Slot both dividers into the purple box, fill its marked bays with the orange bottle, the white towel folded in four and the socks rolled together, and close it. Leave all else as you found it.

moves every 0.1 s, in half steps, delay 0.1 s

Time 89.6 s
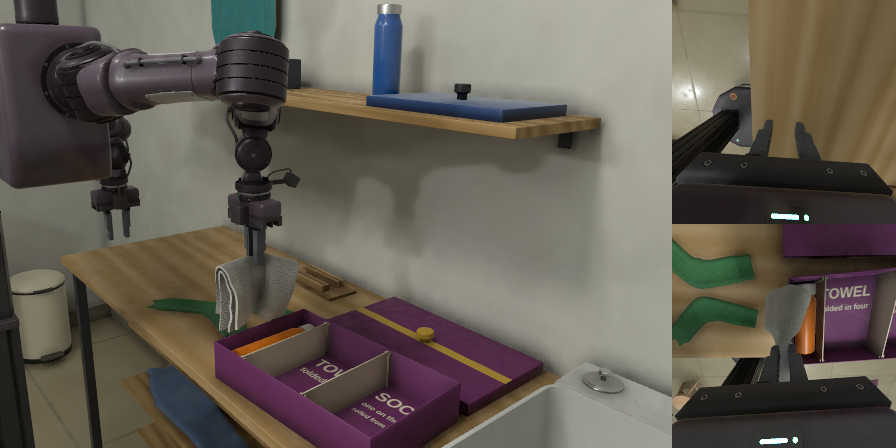C516 R461599529500600500569500428012e469506461 L358621633500600500579500562032e293519648

hold
hold
hold
hold
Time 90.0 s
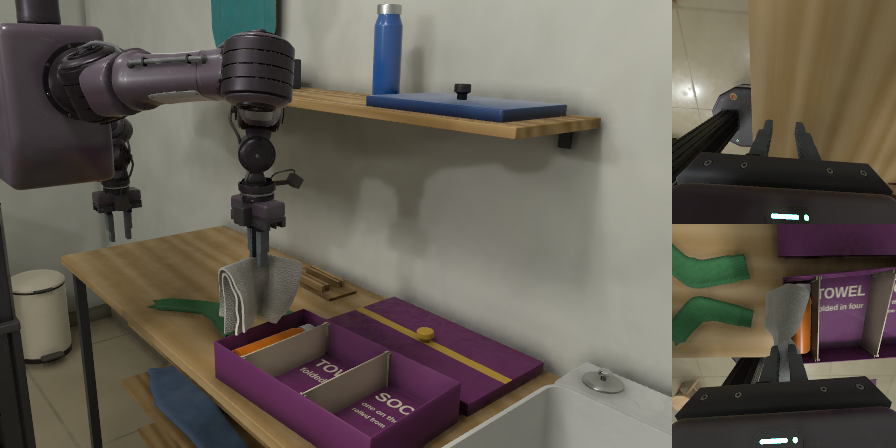C516 R462599528500600500569500428012e471505460 L359622632500600500578500562032e295519646

hold
hold
hold
hold
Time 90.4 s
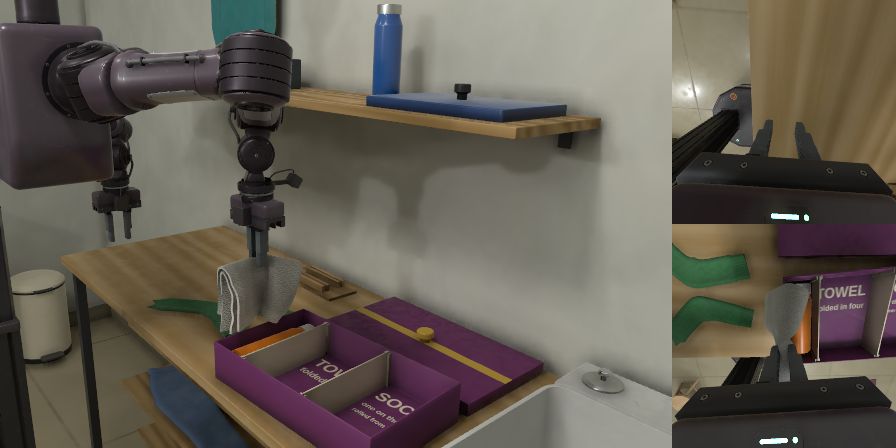C516 R462599528500600500569500428012e470506459 L359622632500600500579500562032e295519646

hold
hold
hold
hold
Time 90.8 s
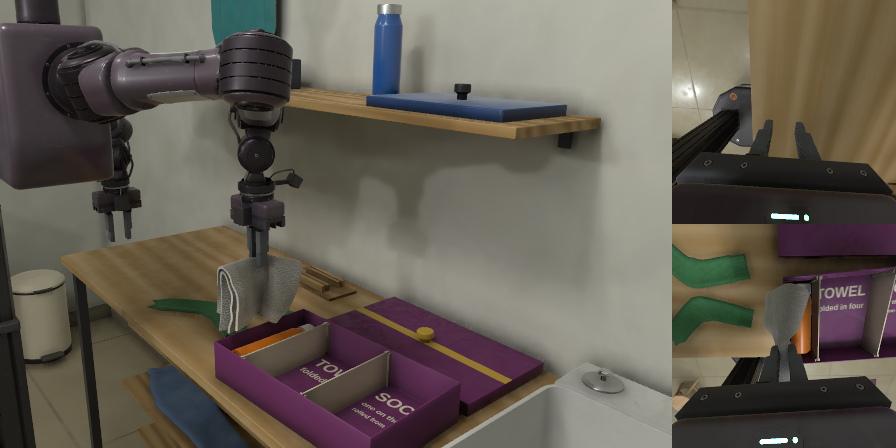C516 R462599528500600500569500428012e470506459 L359622632500600500579500562032e295519646

hold
hold
hold
hold
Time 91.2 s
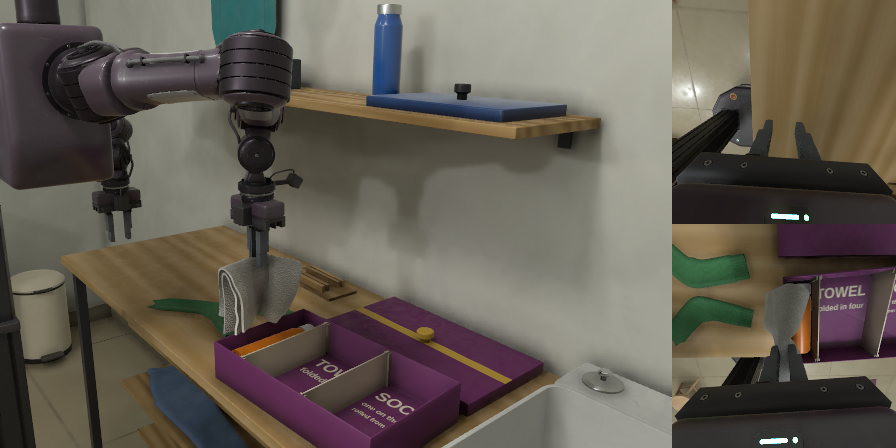C516 R462599528500600500569500428012e470506459 L359622632500600500579500562032e295519646

hold
hold
hold
hold
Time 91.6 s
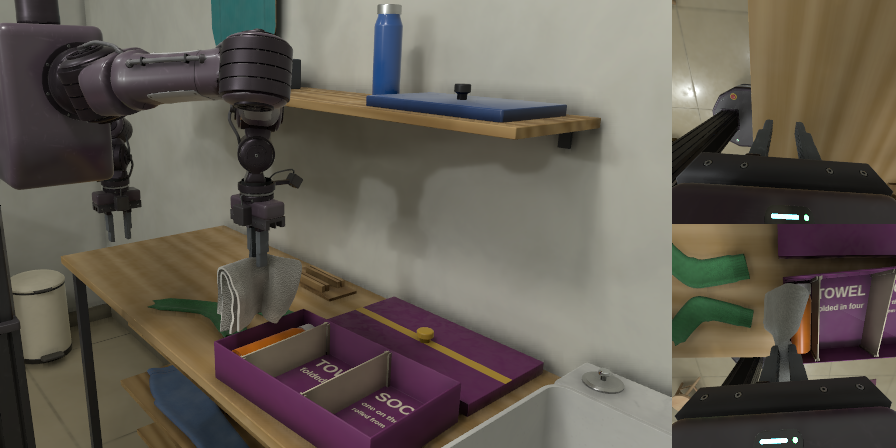C516 R462599528500600500569500428012e470506459 L359622632500600500579500562032e295519646

hold
hold
hold
hold
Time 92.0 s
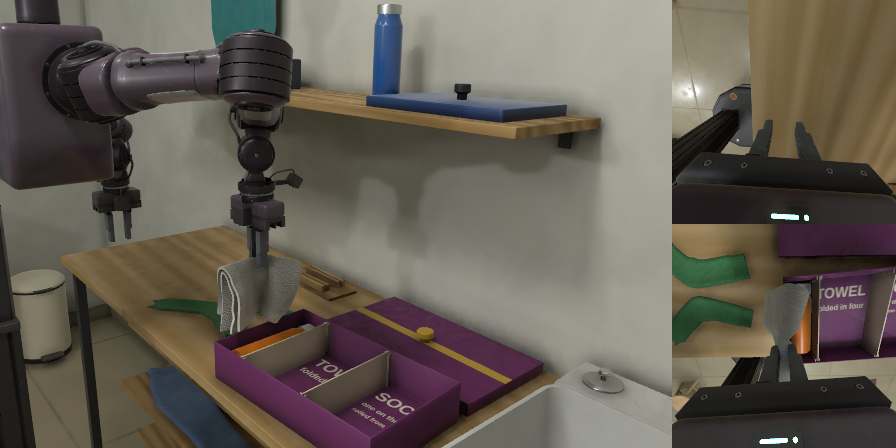C516 R462599528500600500569500428012e470506459 L359622632500600500579500562032e295519646

R510508485
R524518471
R537528458
R546536447
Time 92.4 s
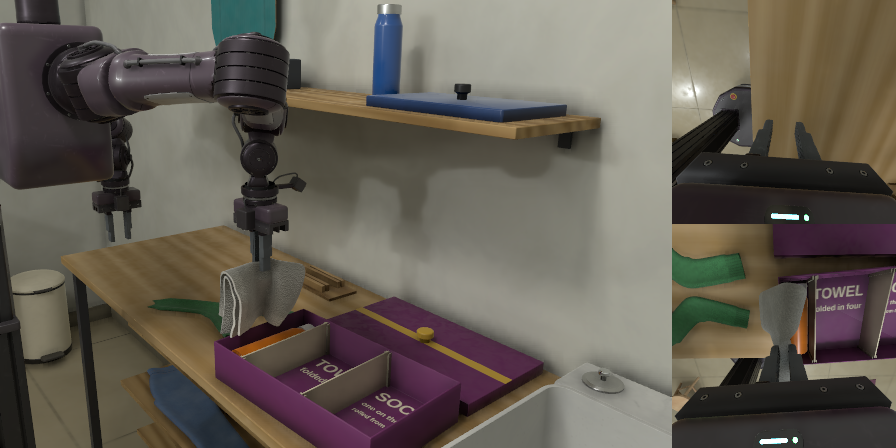C516 R465601525500600500569500428012e469507456 L359622632500600500579500562032e295519646

R549540444502500501500
R549540447505500504500
R548542449506500505500
R548546449508500506500
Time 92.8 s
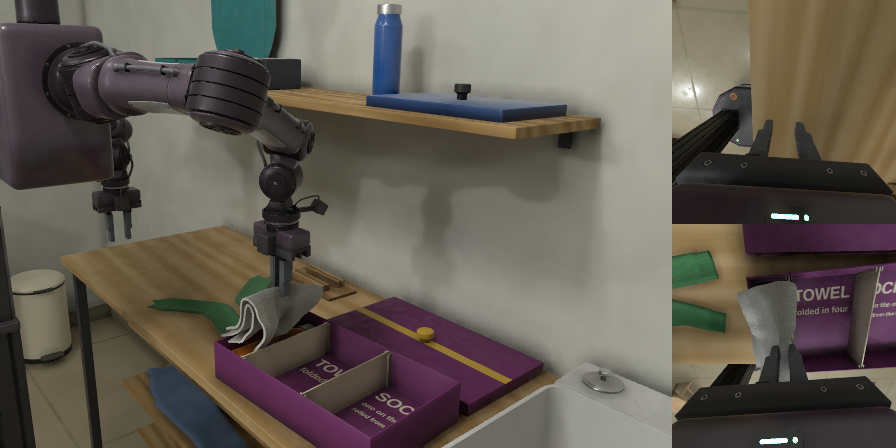C516 R476610514498600502569503428012e462512446 L359622631500600500579500562032e295519646

R544550450508500506500
R541552453509500508500
R539554459509500508500
R535556464508500506500
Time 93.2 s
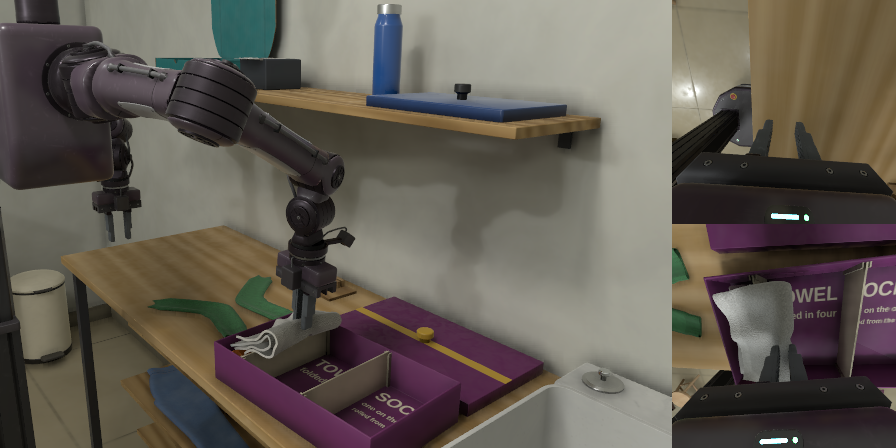C516 R486621503492599508569511428012e458515443 L359622631500600500579500562032e295519646

R530556467506500505500e514512517 Le500500500
R526552472506500502500e514518517
R518550476503500503500
R517546483
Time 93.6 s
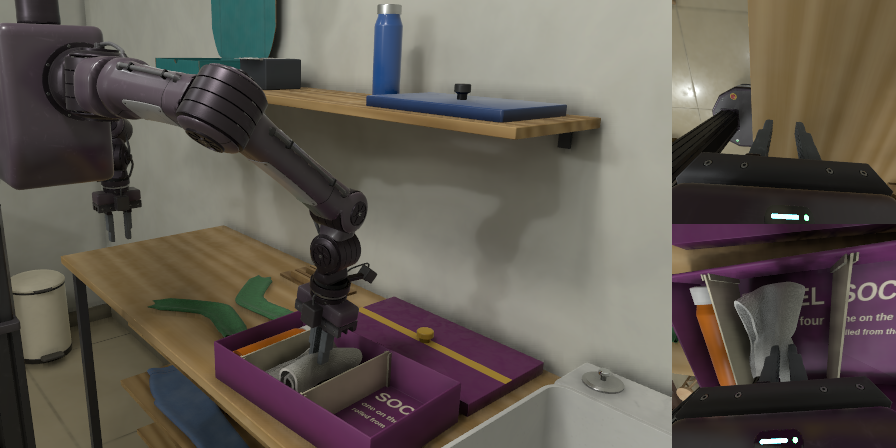C516 R493634496487598513568518429012e461517446 L359622632500600500579500562032e295519646

R511542486
R509534489
R502518494
hold
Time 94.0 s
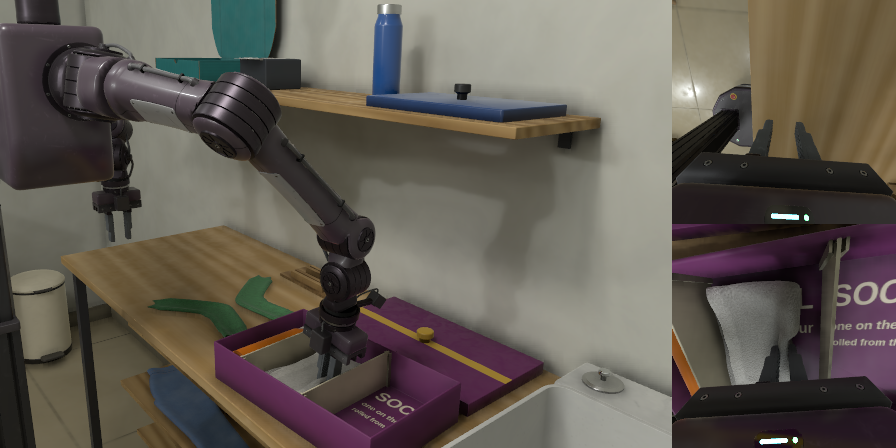C516 R496643492487598513568519429012e465520451 L359622632500600500579500562032e295519646

hold
hold
R498500499502500501519
hold
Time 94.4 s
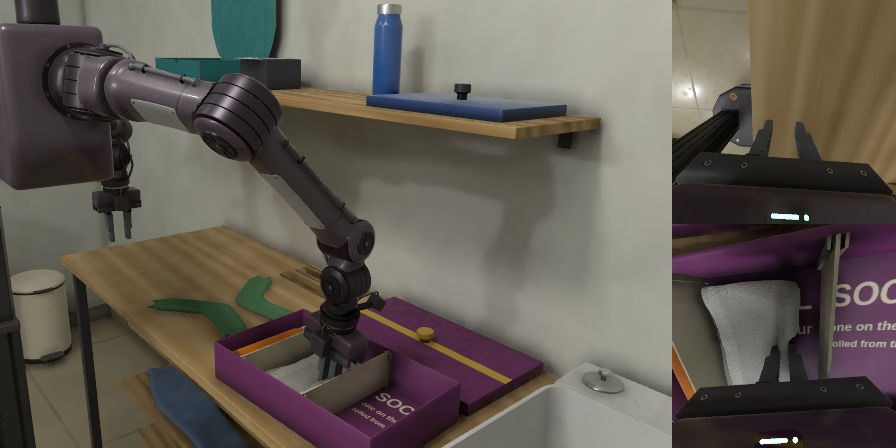C516 R496644492487598513568519429012e465520451 L359622631500600500579500562032e295519646

hold
hold
hold
hold
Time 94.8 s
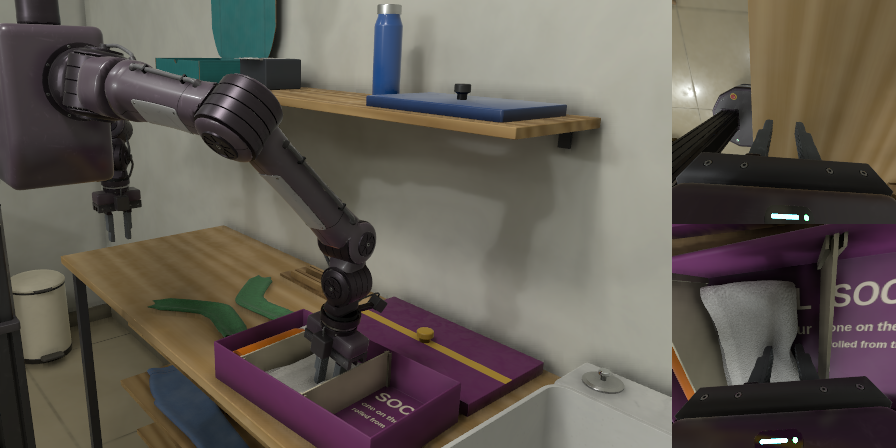C516 R496644492486598514568519429031e465520451 L359622631500600500579500562032e295519646

hold
L498498499
R497496500498500499500
R500496497497500495500
R504494495492502491500 L497498500
R504488495490502490500
R501476496489500488500
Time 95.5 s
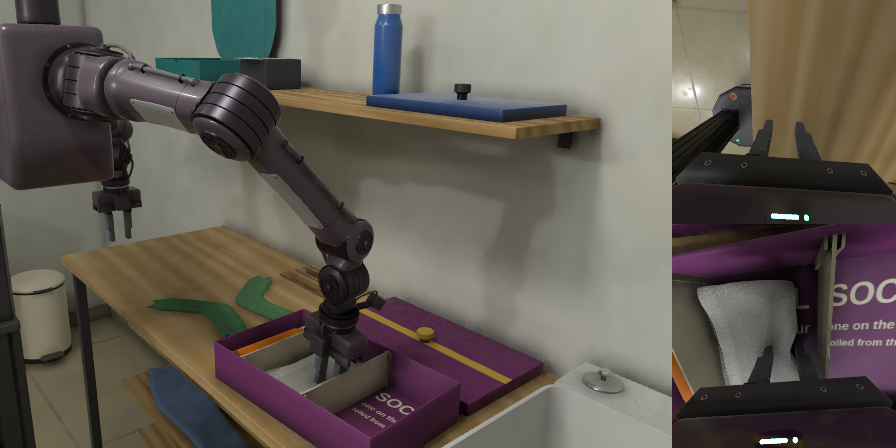C516 R497644492490599511568515429031e465520450 L359621631500600500579500562032e295519646

R493448502489500491500
R489422514491502492500 L501498498
R479414535491512492500 L517502498500504500500
R470424558492528494500 L538506498503508500500
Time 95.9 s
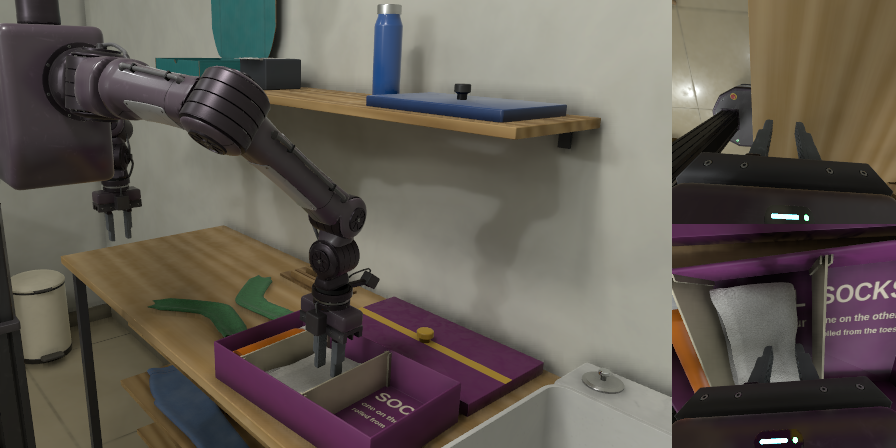C516 R496633493497600503568504427031e461517445 L360621631500600500579500562032e295519646

R471454580497546497500 L568508499504512501500
R475484593499560502500 L594508500504516501500
R477496597499568502500 L611510498506520499500
R477498597500570500500e548502573 L618512496507522498500e620528521
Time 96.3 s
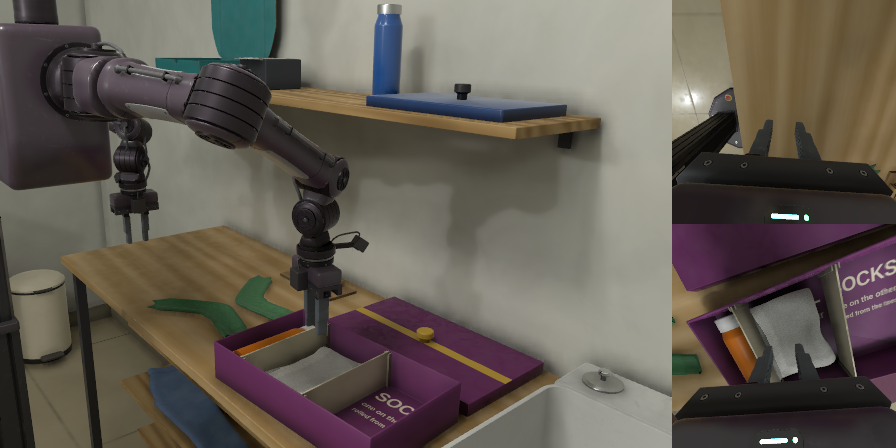C516 R490622509500600500542500409031e465516450 L374623631500600502584499555032e311525653

R474498595502568501500 L618512496508520496500e620520511
R474498595502568501500 L616510495508518494500
R472504594500568500500 L616512495505516494500
R475508596500568500500 L619512494504514495500
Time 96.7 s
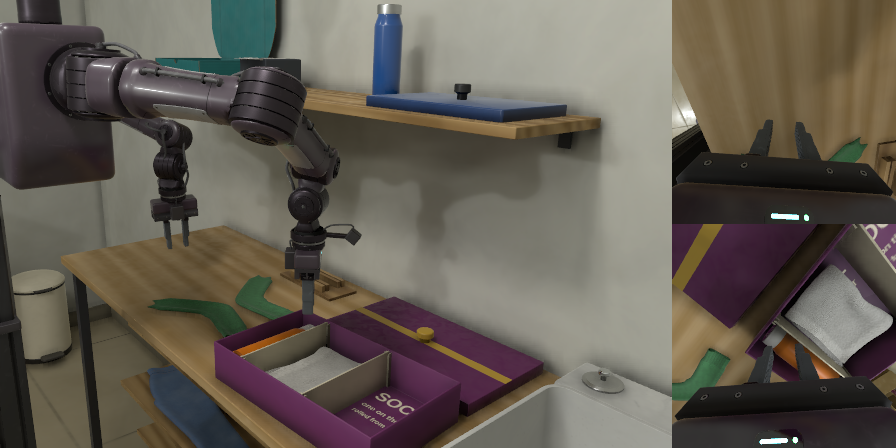C516 R486623530500600500491500400031e474518466 L400626631503600507591495541032e336530655

R475512599500570500500 L620512493503510497500
R477514597501570498500 L619510491500508497500
R475516596501568498500 L617508487497504500500
R475516593502568501500e500524594 L614506485495502503500
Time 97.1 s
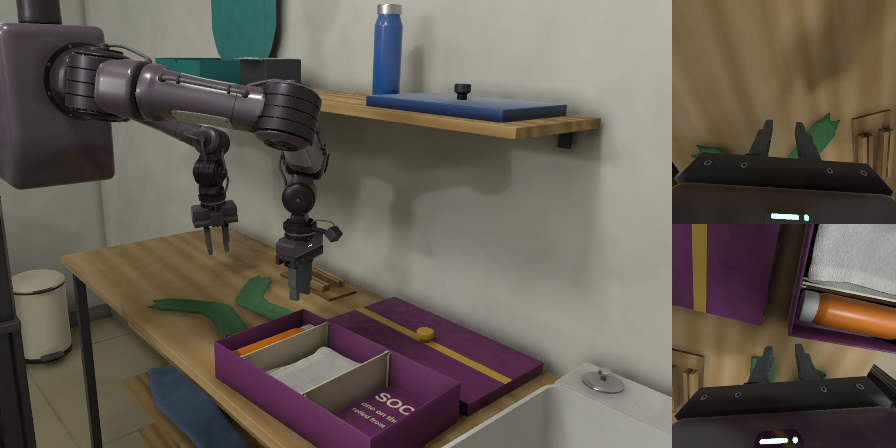C516 R481625552500600500443500418031e479523486 L427629629505600508594493533032e359534649

R476516589502564501500 L606504484492500504500
R481514580501558498500 L594502487491498505500
R482512560501544498500 L570500490492496504500
R488506539500528500500 L545498493496498502500
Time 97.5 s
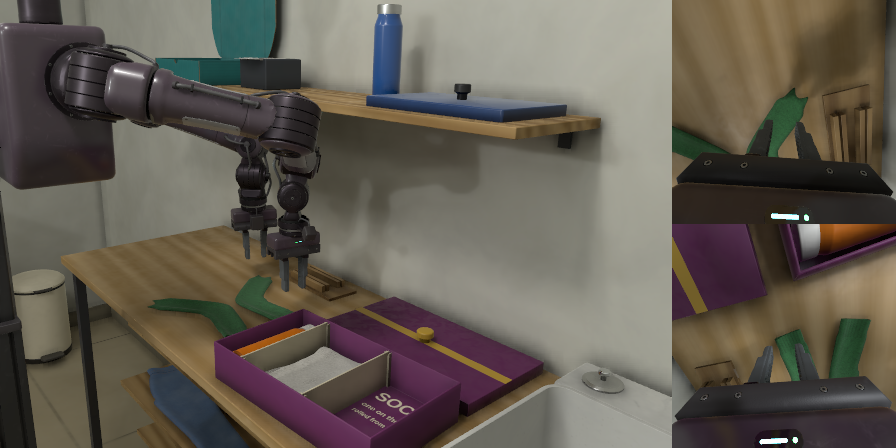C516 R476629572500600500411500454031e478529505 L451631626501600502594498533032e382535635

R492500519500514500500 L518498497
hold
hold
hold
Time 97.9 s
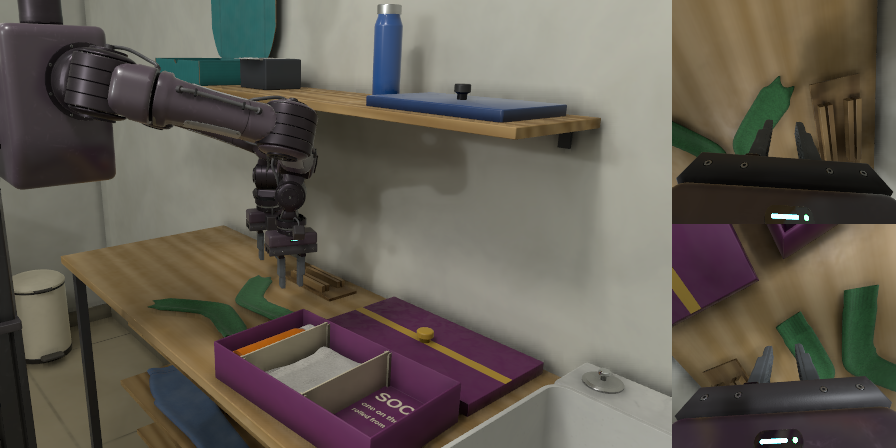C516 R475630577500600500406500466031e476531510 L458631625500600500594500534032e389535628

L497498500500498500500
L497498500
hold
R499498502
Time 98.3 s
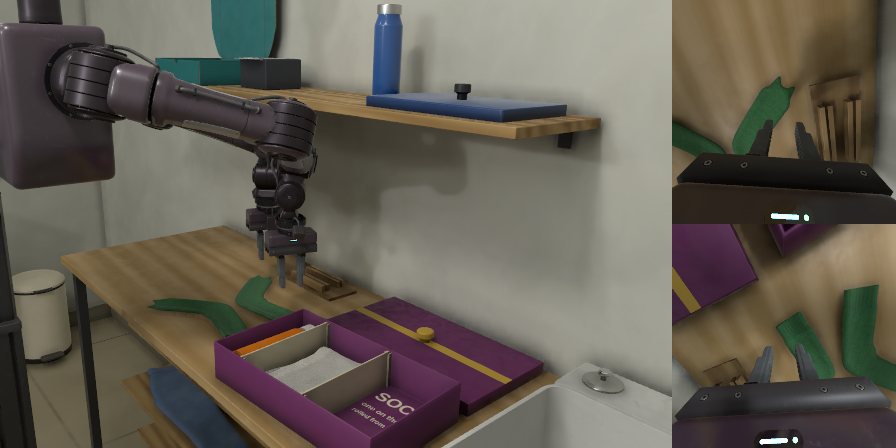C516 R475630577500600500406500466031e476531510 L458631625500600500594500535032e389535628

hold
R497498500
hold
hold
R496516499500502500500 L496516502500502500500
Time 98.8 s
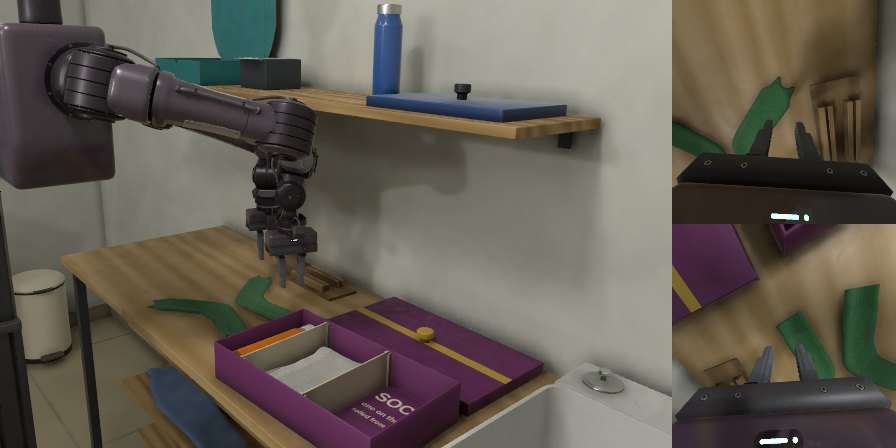C516 R475630578500600500406500466031e476531510 L458630625500600500594500535032e389535628

R494536501 L497536503
R496550502500502500500 L497550503500502500500
R496554502 L495554503
R496552502 L496552502500502497500
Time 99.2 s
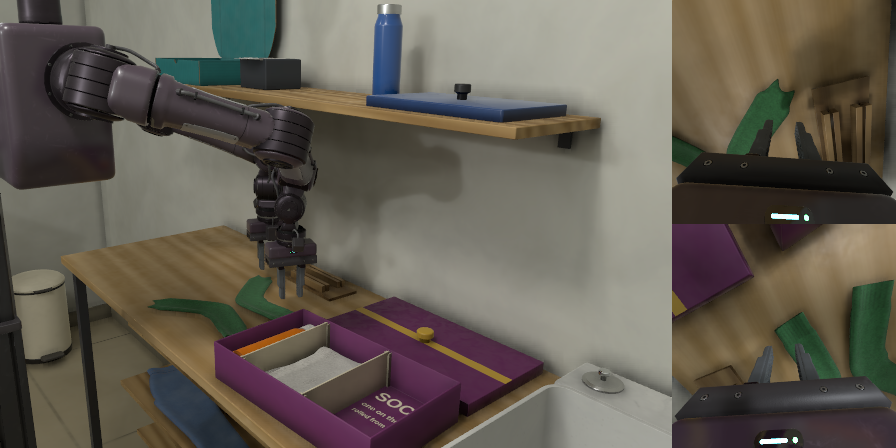C516 R475639578500600500405500467031e475535512 L458639626499600500594501533032e390538624

R497546500 L496546499
R497534497 L496534499500500500500
R498522499 L494520498
R498510499 L494506498
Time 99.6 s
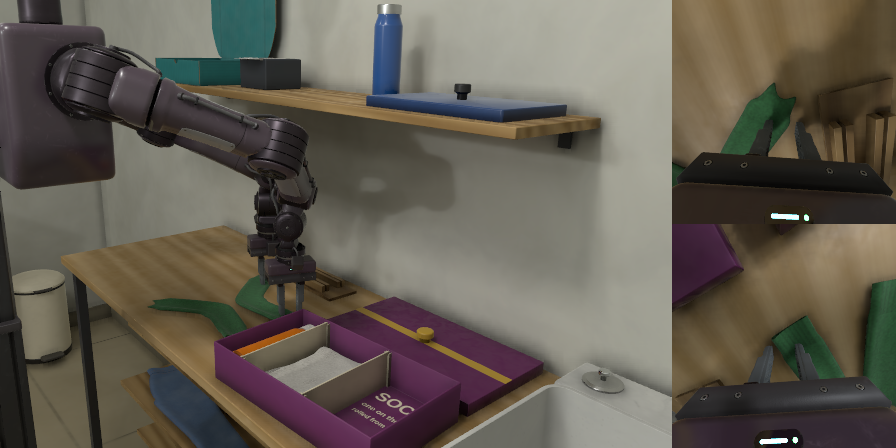C516 R474648578500600500405500467031e472540514 L458648626500600500595500533032e393543616

hold
hold
R498504499498502499469 L494506498500500500469
hold
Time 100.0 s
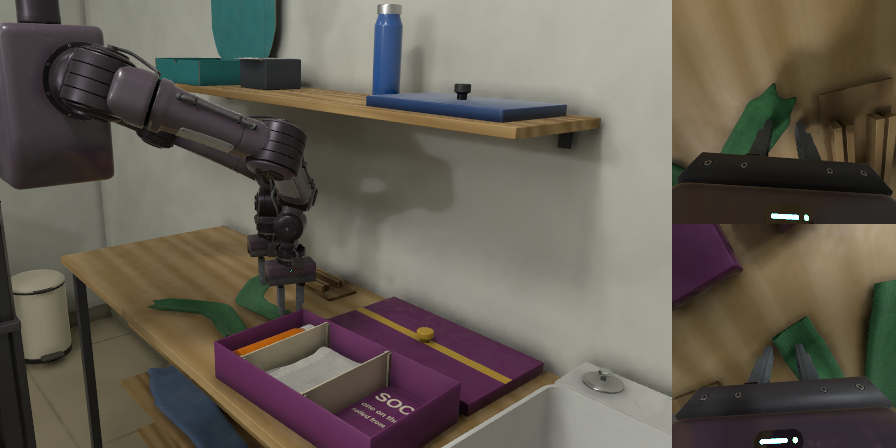C516 R474649578500600500405500467031e472541515 L458648626500600500595500533032e394544614

R498504499501500498500
hold
hold
hold
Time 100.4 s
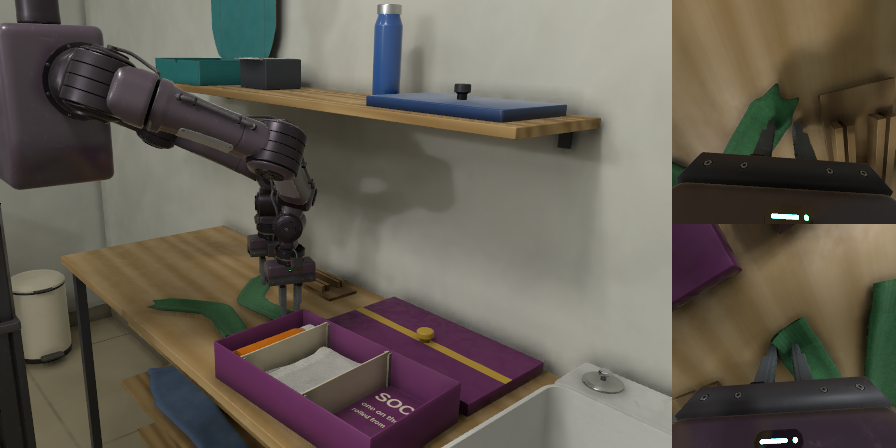C516 R474649578500600500405500468013e472541515 L458648626499600500595501533017e395544612

hold
hold
R500502500 L493502499
R496490499 L488486498
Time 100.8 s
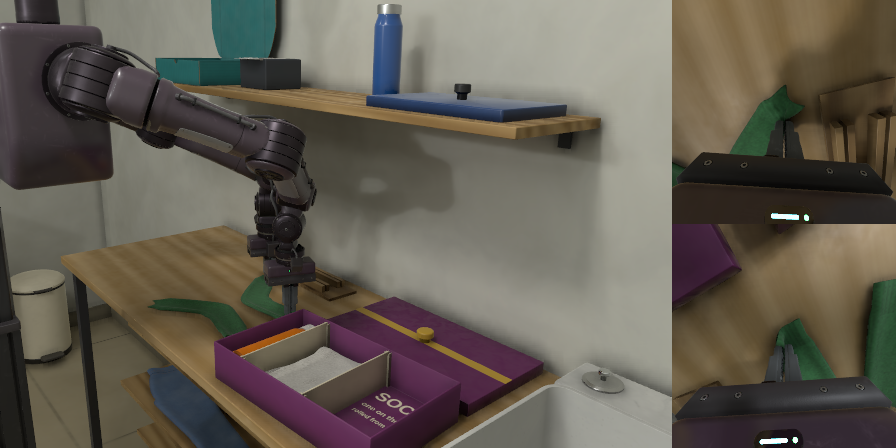C516 R474649578500600500405500468003e472541515 L458648626499600500595501533003e395544612

R490474497 L481466495
R482454493e512476489 L474440491
R476438491e515468489 L466422488500498497500e461464572
R474432491500496500500 L458416481503490497500
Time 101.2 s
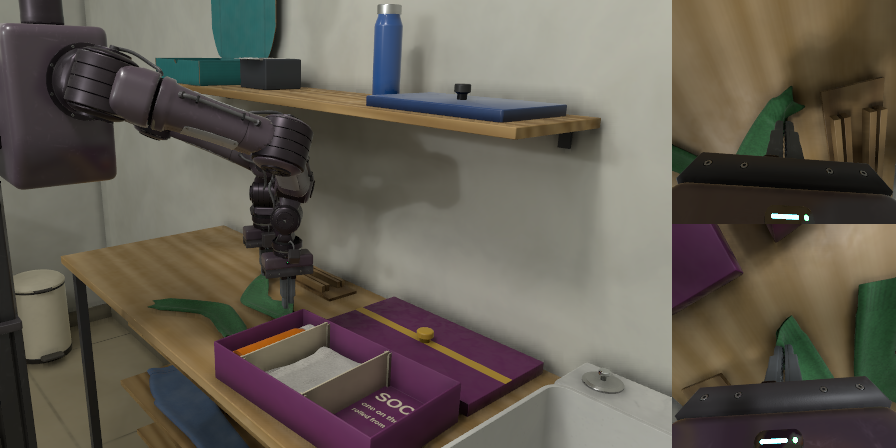C516 R472642578501600500405501468003e474538512 L455640625500600500594500533003e388541626

R475432492501492498500 L449422474504480495500
R478428495505480494500 L441428464506470489500
R478426498507466488500 L432436457509460486500e448472548
R474438497510456485500 L418456448511456486500e464456538
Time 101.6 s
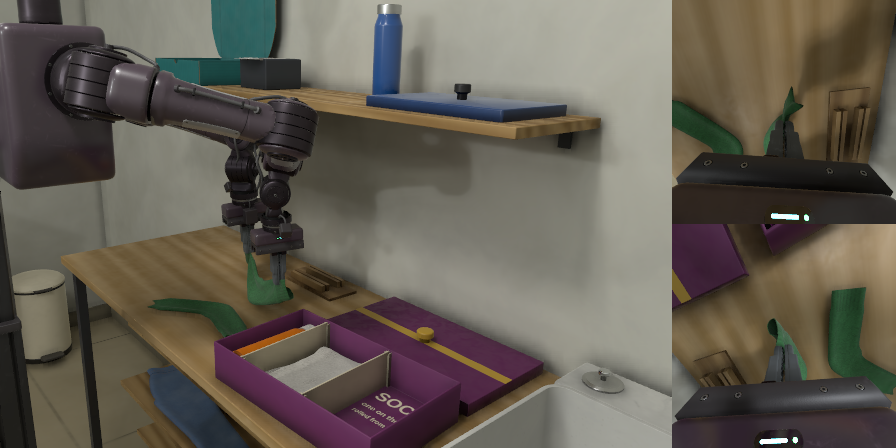C516 R467626576504600504410505457003e477531507 L443623619506600505587492549003e375535641

R468456495511452483500 L409476443510458488500e478452526
R461480491510454485500 L408492445509462489500e493456515
R457494493510458488500 L414502453508468491500e506460505
R463502495508468491500 L432506462505474494500e515470497
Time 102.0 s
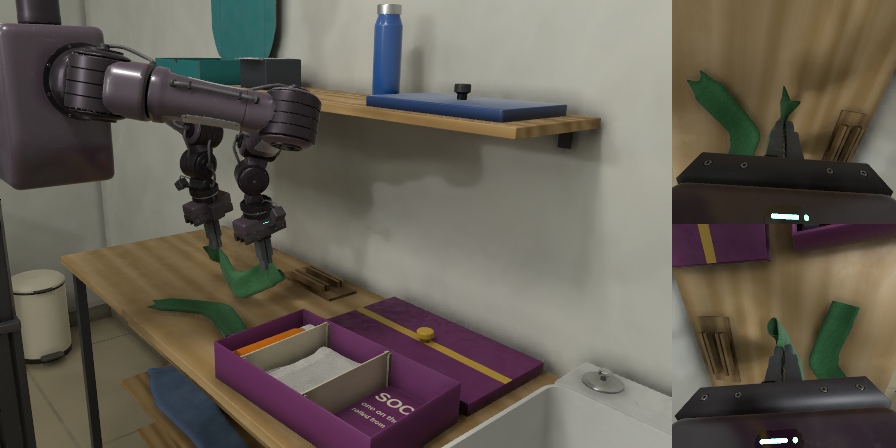C516 R460619575512598514431519430003e479526502 L424618608513598516567479571003e369525647

R474504494505480494500 L454502475504482495500e518476494
R487502497503490497500 L477500487e511488496
R494500498501496498500 L494500495500498500500e503498500
L498500499
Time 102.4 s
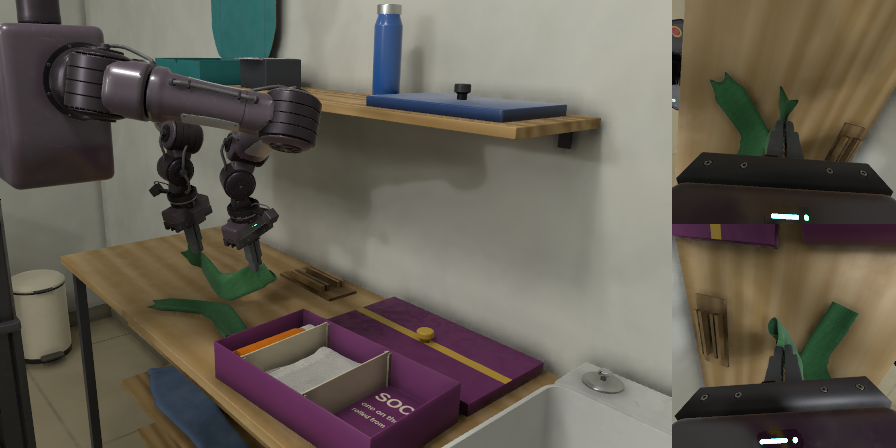C516 R456619574514597520442524422003e479526499 L416619603514597520558476578003e372520646

hold
hold
hold
hold
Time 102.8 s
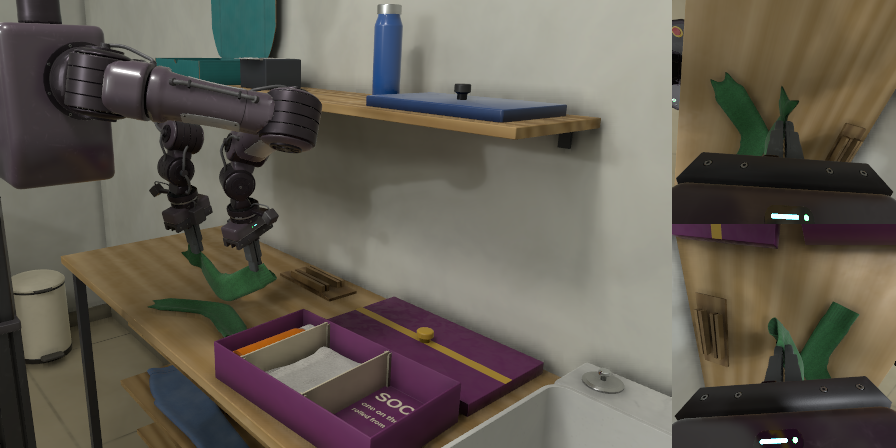C516 R456619574514597520442524422003e479526499 L416619603514597520558476578003e372520646

L497500500
hold
hold
hold
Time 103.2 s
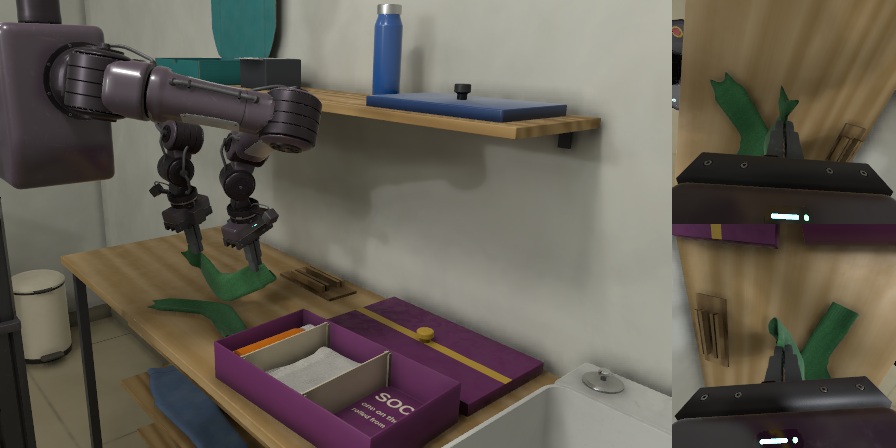C516 R456619574514597520442524422003e479526499 L416619604514597520558476578003e372520646

hold
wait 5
R492514494501500498500 L492512494501498498500
R489530485504500498500 L487528484503498497500
R482540475507500495500 L480542473507500495500
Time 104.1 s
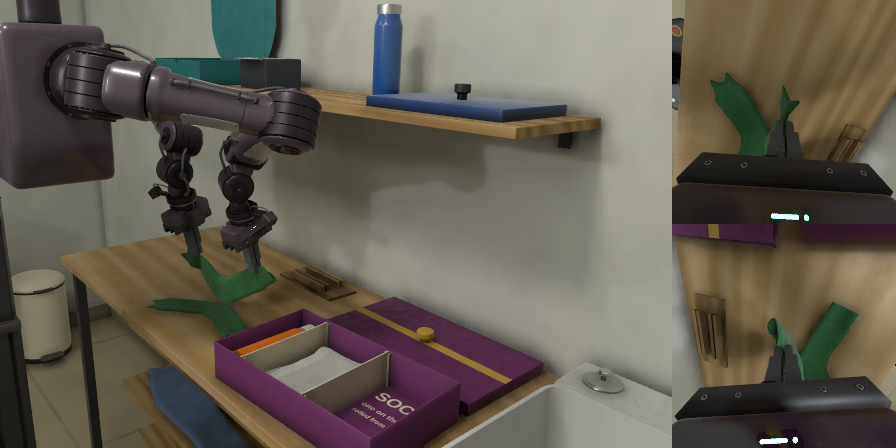C516 R455622573515597520442525422003e479527499 L415621603515597520557475578003e372521646

R477546468508500494500 L476550470508500494500
R474548463509500495500 L471548466508500494500
R475546461511500493500 L470546465511500493500e534540466
R475542461511500493500e491516470 L471542463511500493500
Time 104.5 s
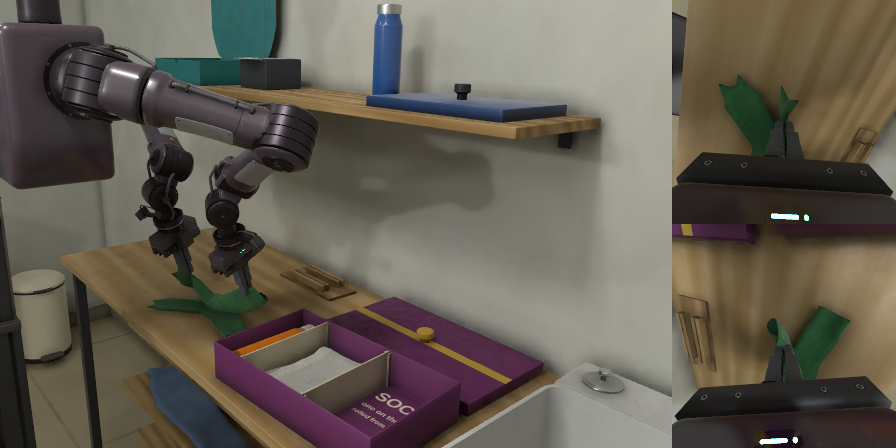C516 R450632567519595526443532424003e477532493 L410632596519595526556468576003e376530641

R475540464509500492500 L470538465511500493500
R475536467509498492500 L470536467508500494500
R477530468509500495500 L473532470508500494500
R479524472508500496500e492512475 L478524474507500495500
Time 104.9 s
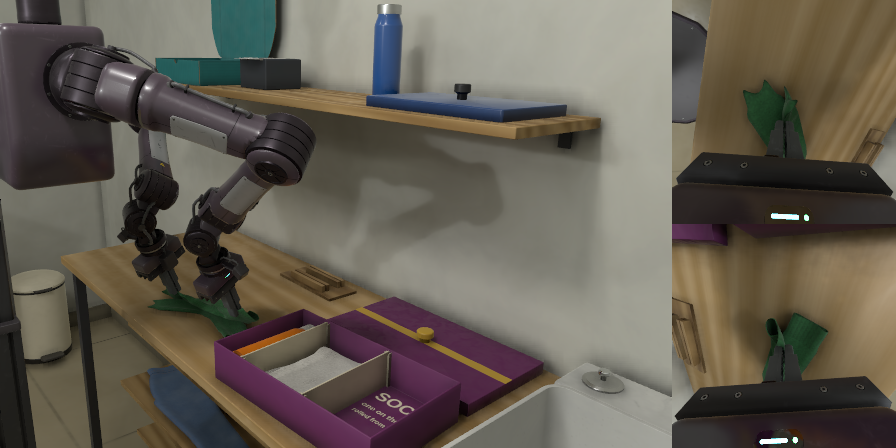C516 R445641558524592532446540426003e476536486 L404641589523592533554460574003e383540632

R484518479507500495500e491516477 L482518478505500497500
R489510488e493512486 L489510488
R495502496
hold
